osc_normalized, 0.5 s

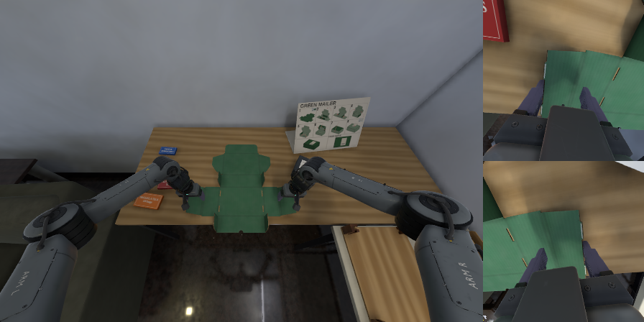R 512 -229 43, 1 8 -100, 0 -100 -8, 70. L 514 233 43, 0 -9 -100, 0 -100 9, 70. Base. Head 0 57. Camera 230 0 828, 54 0 -84, 0 -100 0

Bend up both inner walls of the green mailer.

[-0.004, 0.147, 0.171, 0.418, -0.203, 0.025, -0.43, -0.004, -0.145, 0.175, -0.409, -0.205, -0.030, -0.41, 0.000, 0.000, 0.000, 0.000, 0.000]
